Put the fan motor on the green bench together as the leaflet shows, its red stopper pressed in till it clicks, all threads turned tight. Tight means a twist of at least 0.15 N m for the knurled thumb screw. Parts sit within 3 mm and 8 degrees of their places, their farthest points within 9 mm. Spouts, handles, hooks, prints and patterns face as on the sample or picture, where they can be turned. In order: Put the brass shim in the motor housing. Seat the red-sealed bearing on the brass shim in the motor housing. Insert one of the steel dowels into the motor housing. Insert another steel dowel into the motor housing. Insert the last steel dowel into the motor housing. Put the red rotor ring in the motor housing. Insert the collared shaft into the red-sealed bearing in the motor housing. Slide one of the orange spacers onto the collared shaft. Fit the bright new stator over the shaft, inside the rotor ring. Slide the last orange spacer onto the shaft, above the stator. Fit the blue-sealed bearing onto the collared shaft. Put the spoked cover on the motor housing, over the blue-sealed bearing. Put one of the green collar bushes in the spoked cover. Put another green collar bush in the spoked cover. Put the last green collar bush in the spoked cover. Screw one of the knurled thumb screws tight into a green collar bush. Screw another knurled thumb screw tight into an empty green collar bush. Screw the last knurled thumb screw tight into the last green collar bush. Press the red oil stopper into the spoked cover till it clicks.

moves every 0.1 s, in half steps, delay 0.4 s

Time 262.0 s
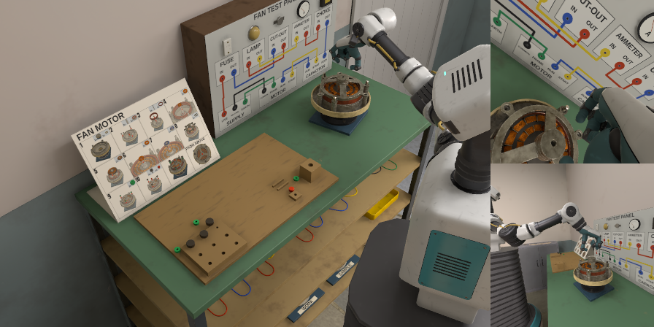C542 R576721614502600502433500574029t516517607i516577607m507544574r490540566l478539560e619693523

Rt499482504
Rt499490500i501505500
Rt500496499
hold
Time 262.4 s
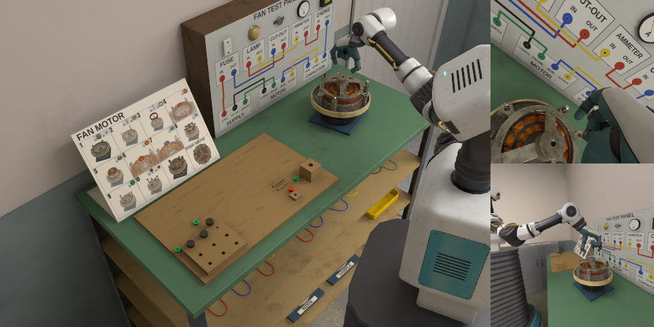C542 R576721614502600502433500574040t518511615i514587619m507544574r490540566l478539560e619693523

hold
hold
B500503503
B501513514
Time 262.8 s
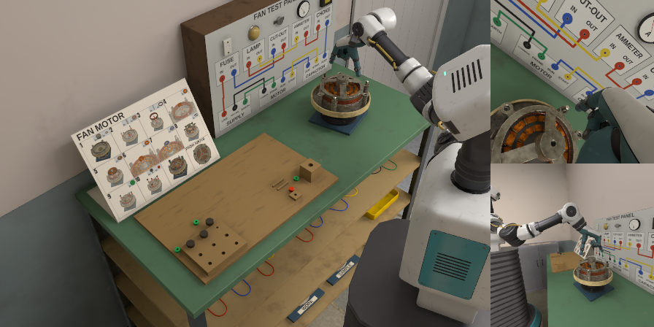C542 R576721614502600502433500574071t516488623i515605624m507544574r490540566l478539560e619693523

B501527530
B501541546
B500552557
B500559565
R505496491 B500560566
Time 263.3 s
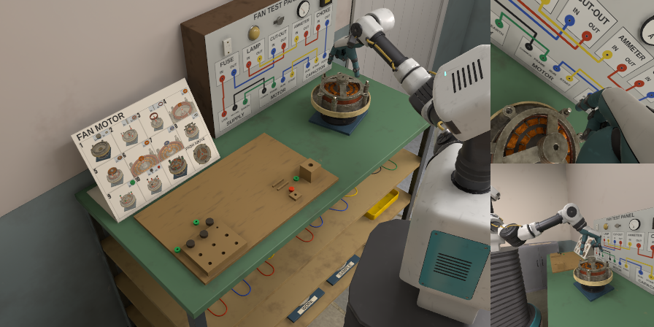C542 R572722613501600502432500573072t516488623i515605624m507544574r490540566l478539560e616693521

R509498496 B500556562
B500548554
B500536542
B500522526
